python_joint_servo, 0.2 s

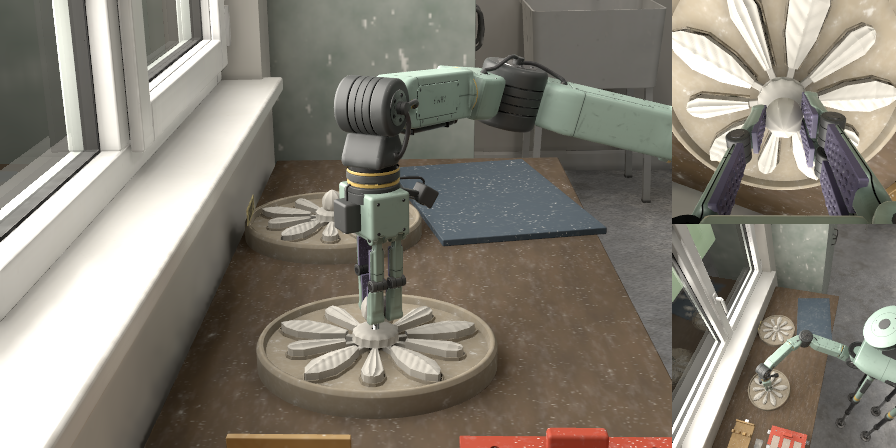R joints -8 104 -87 72 -78 97 -147, 658 428 81, 0 0 -100, -74 68 0, 32. Torso joints 618. Base. Camera 269 1576 582, 34 -89 -31, -94 -35 -3
arm.servo_j([-0.135, 1.815, -1.519, 1.256, -1.353, 1.694, -2.559])
arm.gripper.move(0.032)
torso.move(0.618)
base.move(0.000, 0.000, 0.000)

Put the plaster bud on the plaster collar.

arm.servo_j([-0.131, 1.810, -1.522, 1.263, -1.357, 1.689, -2.556])
arm.gripper.move(0.022)
